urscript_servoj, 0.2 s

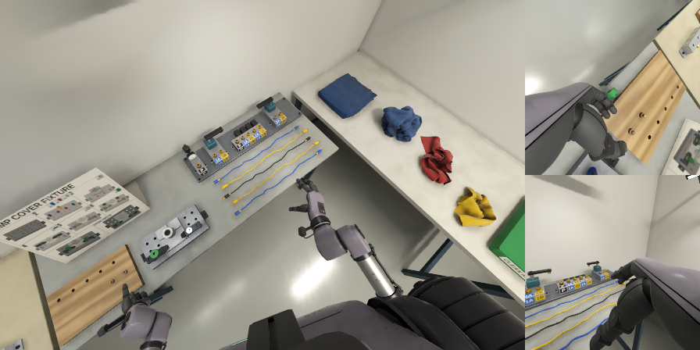R joints -40 17 136 163 34 -108, 342 -197 1090, 57 32 -75, 75 -57 33, 96, tips 15 -12 123, 26 105 124, 5 106 125, -16 106 122, -40 102 103. L joints -45 29 101 -23 -51 -133, 200 550 948, 78 47 -41, 58 -28 76, 50, tips 15 -14 124, 23 -79 125, 5 -80 125, -11 -40 66, -27 -37 59. Torso joints 678. Base. Camera 213 -17 1765, 35 -11 -93, -30 -95 0
servoj([-0.7010, 0.2934, 2.3814, 2.8382, 0.5862, -1.8894]) # right
rq_move(0) # right
set_thumb([0.015, -0.012, 0.123]) # right
set_index([0.026, 0.105, 0.124]) # right
set_middle([0.005, 0.106, 0.125]) # right
set_ring([-0.016, 0.106, 0.122]) # right
set_little([-0.040, 0.102, 0.103]) # right
servoj([-0.7918, 0.5077, 1.7542, -0.4058, -0.8818, -2.3279]) # left
rq_move(121) # left
set_thumb([0.015, -0.014, 0.124]) # left
set_index([0.023, -0.079, 0.125]) # left
set_middle([0.005, -0.080, 0.125]) # left
set_ring([-0.011, -0.040, 0.066]) # left
set_little([-0.027, -0.037, 0.059]) # left
set_torso([0.678])
set_base([0.000, 0.000, 0.0000])

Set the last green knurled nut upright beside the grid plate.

servoj([-0.8017, 0.5083, 1.7047, -0.4948, -0.8593, -2.4076]) # left
set_index([0.023, -0.080, 0.125]) # left
set_base([0.000, 0.000, 0.0002])
